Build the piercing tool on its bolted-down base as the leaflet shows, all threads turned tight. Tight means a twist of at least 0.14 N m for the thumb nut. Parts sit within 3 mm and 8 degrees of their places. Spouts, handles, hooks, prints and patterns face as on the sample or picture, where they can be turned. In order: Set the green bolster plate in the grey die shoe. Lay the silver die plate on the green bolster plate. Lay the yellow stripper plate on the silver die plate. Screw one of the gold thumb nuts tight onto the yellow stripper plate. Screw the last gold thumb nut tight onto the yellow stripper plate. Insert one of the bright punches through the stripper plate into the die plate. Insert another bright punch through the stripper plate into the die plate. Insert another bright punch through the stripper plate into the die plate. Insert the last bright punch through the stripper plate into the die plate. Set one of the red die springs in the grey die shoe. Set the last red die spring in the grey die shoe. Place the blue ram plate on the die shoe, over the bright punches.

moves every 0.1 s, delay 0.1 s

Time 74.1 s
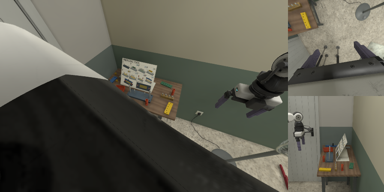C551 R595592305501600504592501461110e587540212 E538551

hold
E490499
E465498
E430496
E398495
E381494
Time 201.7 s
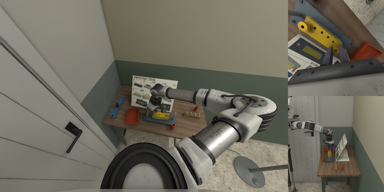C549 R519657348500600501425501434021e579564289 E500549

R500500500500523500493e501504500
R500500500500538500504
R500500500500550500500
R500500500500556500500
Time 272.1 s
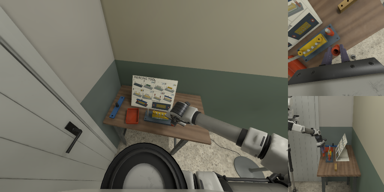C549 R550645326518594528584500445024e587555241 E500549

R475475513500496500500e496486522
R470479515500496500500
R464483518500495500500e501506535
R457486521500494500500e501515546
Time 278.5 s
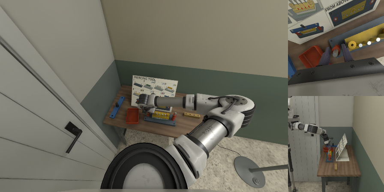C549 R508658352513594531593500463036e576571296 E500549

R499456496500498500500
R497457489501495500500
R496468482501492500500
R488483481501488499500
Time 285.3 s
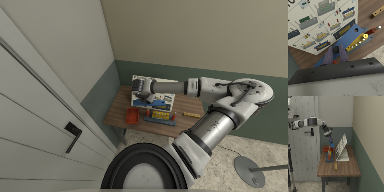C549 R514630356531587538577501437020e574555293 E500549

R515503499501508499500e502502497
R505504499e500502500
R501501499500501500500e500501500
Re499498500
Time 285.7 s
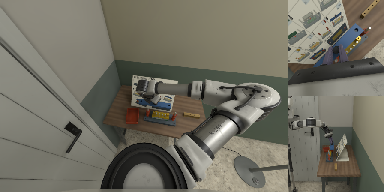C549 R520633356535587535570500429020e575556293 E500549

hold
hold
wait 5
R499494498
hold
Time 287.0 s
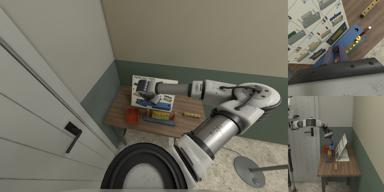C549 R520633356535587535570500429020e575556293 E500549

R518496483
R521495481500500499500
R521496481
R517497483
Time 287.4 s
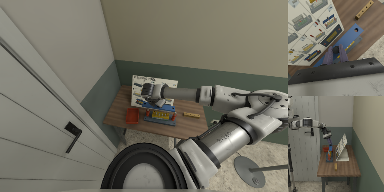C549 R529633349536586535571499429020e580554282 E500549

R511500489500501499500
R505502493
R502501498
R500498498
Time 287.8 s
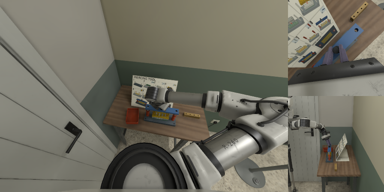C549 R532635346537586535570499429020e582555278 E500549

hold
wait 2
R499496499
R499498499
R499500499
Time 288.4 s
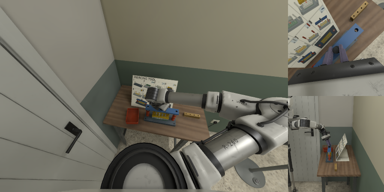C549 R532635346537586535570499429020e582555278 E500549

R500501500
R500501500
R499501499
R499501498
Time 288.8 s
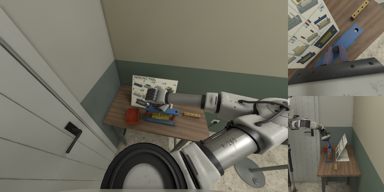C549 R532637346537586535570499429020e582556279 E500549

R499501499
R499501499
R499500499
R499500499
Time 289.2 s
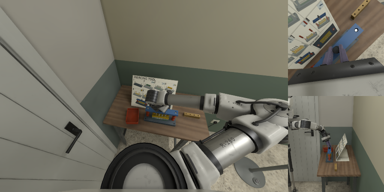C549 R532639346537586535570499429020e582558280 E500549

R499501499
R499501499
R499501499
R499501499
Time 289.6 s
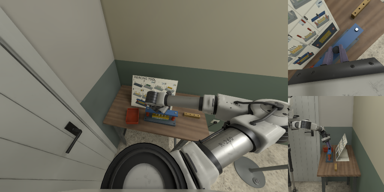C549 R532641346537586534570499429020e582559280 E500549

R499501499
R499501499
R499501498
R498502499
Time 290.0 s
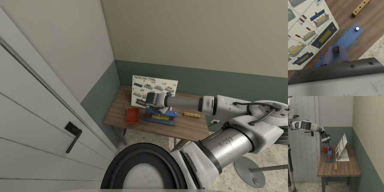C549 R532643346536586535570500429020e582561280 E500549

R499496499500500500500
R499496499500500499500
hold
hold
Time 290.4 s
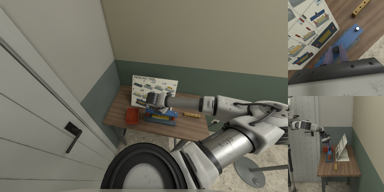C549 R532643346536586535570500429020e582560280 E500549

hold
hold
R498496499500500499520
R499500500
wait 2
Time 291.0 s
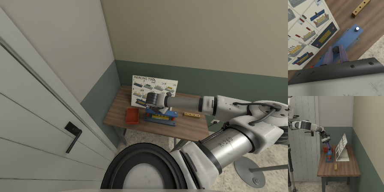C548 R532643347536586535570500429033e582561281 E500549

hold
R500495499
R500485499
R503476499
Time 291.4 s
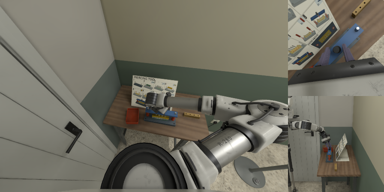C549 R532643346537586535570499429040e582560281 E500549

R506472499
R515473497
R525478495
R539481492
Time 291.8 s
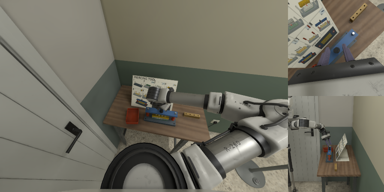C549 R534632346537586535570499429040e583554275 E500549

R550482490
R552482490
R545485492
R531493495e504508468
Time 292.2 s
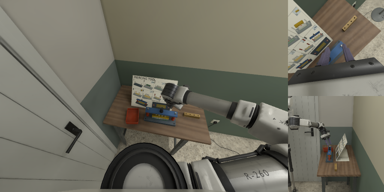C548 R552625342537586535570499429040e585549254 E500549

R518503497e506518483
R507507499e506518493
hold
R500501500500500500500
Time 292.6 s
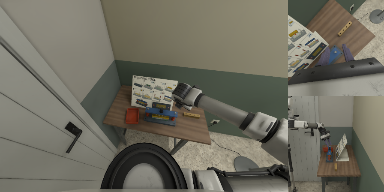C549 R561624340537586535570499429040e587554245 E500549

hold
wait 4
R500501500
hold
hold
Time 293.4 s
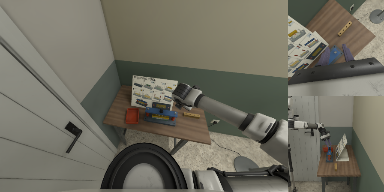C549 R561625340537586535570499429040e587555245 E500549

hold
hold
hold
hold
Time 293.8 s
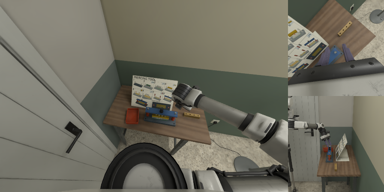C549 R561625340537586535570499429040e587555245 E500549

hold
hold
hold
hold
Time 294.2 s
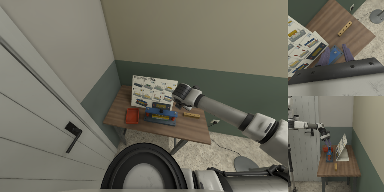C549 R561625340537586535570499429040e587555245 E500549

done
